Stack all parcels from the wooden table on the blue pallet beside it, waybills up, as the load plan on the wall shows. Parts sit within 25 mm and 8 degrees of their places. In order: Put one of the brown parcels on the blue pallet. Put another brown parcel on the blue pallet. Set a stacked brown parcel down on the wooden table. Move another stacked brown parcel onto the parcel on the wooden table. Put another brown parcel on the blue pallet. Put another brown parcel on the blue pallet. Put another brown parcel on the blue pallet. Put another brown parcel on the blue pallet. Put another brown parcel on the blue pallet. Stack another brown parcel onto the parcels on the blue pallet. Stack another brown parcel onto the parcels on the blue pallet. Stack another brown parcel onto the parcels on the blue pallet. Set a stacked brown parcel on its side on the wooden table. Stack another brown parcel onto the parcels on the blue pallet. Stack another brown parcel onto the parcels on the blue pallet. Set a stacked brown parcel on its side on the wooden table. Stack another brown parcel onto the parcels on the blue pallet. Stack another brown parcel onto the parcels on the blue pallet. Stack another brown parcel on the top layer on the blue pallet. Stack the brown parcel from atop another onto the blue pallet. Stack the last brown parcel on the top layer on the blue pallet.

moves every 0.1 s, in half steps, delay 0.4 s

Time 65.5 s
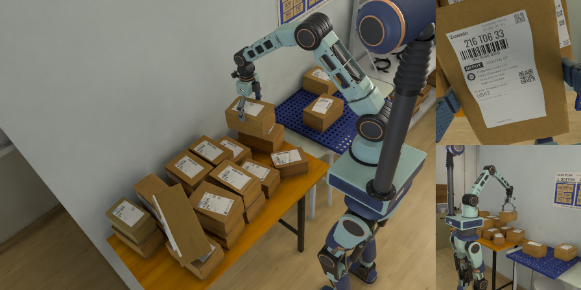C543 R497746559500600500554500584132e552632505

R513562529
R504544509
R500522500
R499506497
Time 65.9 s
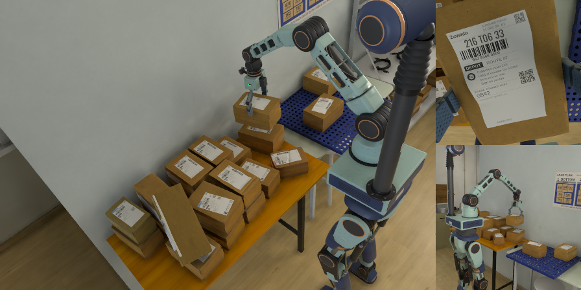C543 R505756577500600499553501585132e552640517

hold
hold
R500514500
R500528500
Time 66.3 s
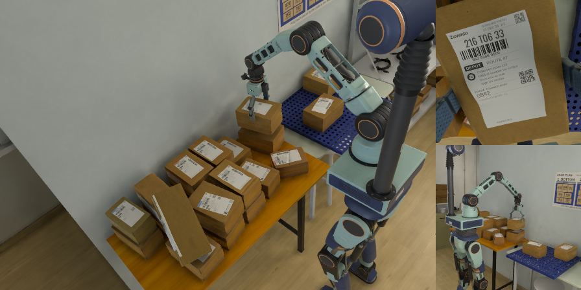C543 R506765580500600500553500585132e551646522

R500532500
R500528500
R501524498
R500518500
